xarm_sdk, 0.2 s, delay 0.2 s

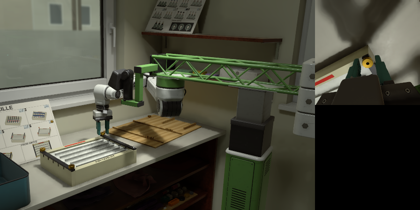R 683 102 97, 0 0 -100, -50 -87 0, 36. Base. Camera -445 1355 678, 51 -82 -25, -84 -54 3
arm.set_servo_cartesian([683.0, 102.1, 97.0, 179.9, -0.1, -29.8])
arm.set_gripper_position(329)
base.move(0.0, 0.0, 0.0)

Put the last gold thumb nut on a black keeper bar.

arm.set_servo_cartesian([699.6, 57.7, 133.1, 180.0, -0.6, -23.4])
base.move(0.2, 0.0, 0.0)
